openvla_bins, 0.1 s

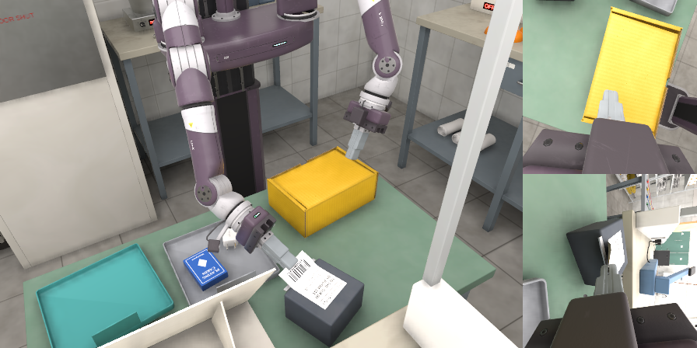R 56 180 854, 72 65 -25, 25 -57 -78, 0. L 226 -49 1037, -29 90 31, -62 -43 66, 0. Base. Camera 1579, -7 -79 -61

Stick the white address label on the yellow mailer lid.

125 120 124 128 128 128 0 128 128 128 128 128 128 0 128 128 128
